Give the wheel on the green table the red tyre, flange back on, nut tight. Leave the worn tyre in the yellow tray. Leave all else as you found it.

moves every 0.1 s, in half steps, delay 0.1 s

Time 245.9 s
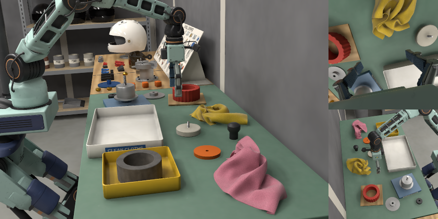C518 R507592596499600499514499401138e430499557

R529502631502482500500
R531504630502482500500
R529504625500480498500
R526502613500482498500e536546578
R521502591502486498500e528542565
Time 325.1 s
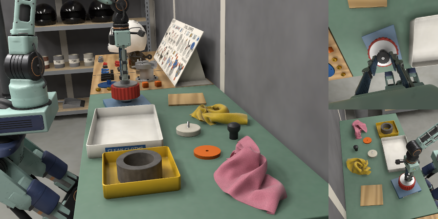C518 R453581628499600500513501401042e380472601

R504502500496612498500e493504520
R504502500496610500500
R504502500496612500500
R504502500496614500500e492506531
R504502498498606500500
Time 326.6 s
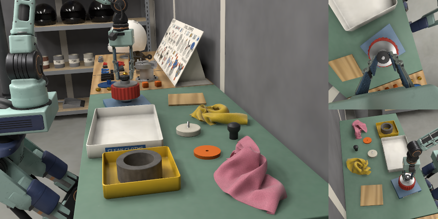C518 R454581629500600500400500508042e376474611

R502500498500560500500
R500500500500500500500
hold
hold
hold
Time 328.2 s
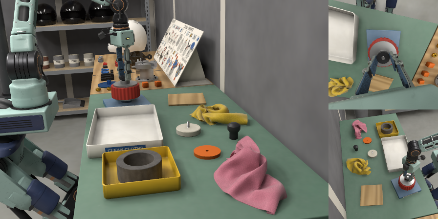C518 R454581628500600500446500584042e372479624

R500500502500516500500
hold
R498500500500504500500
R498500500500504500521
hold
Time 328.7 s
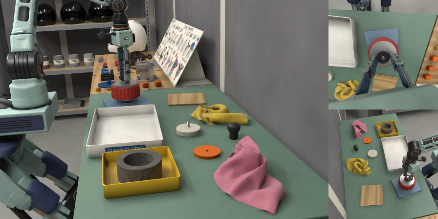C518 R454581628500600500455500589042e371481627

hold
R500500500
hold
hold
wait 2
Re497510516
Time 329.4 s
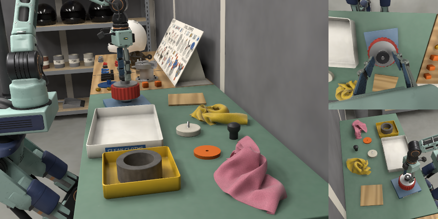C518 R454581629500600500456500590064e371481627

Re494522538
Re493532552
Re493538556
Re495542554
Re497544554
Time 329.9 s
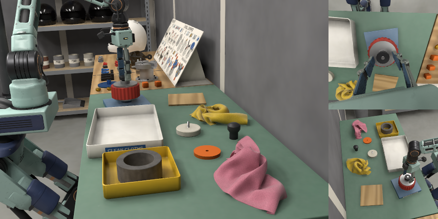C518 R454581629500600500456500590064e369487637

R502498500e499546552
R502486500e500530534
R500470500e496508508
R494448496
R486428493
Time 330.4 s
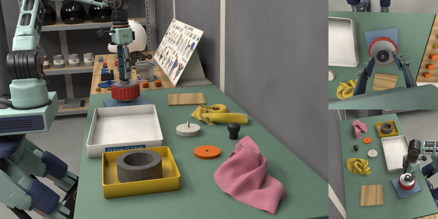C518 R454578629500600500456500590064e368495647

R471428486
R455440477
R452460475
R465474480
R481488491
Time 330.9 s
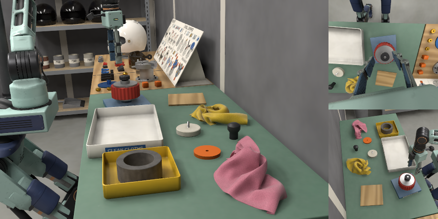C518 R445562624501600500456500590064e359492642

R492496496
hold
hold
hold
hold
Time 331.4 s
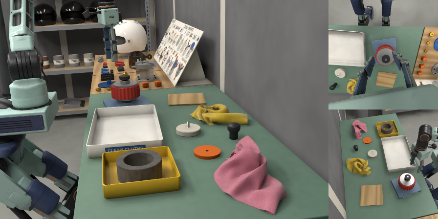C518 R443560623500600500456500590064e357492642

hold
hold
hold
hold
hold
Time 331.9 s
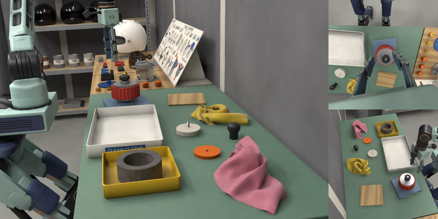C518 R443560623500600500456500590064e357492642

hold
hold
hold
hold
hold
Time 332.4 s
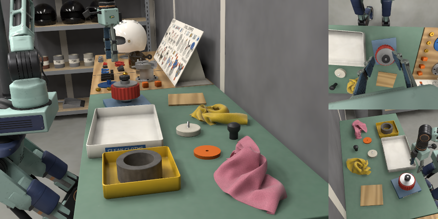C518 R443560623500600500456500590064e357492642

done
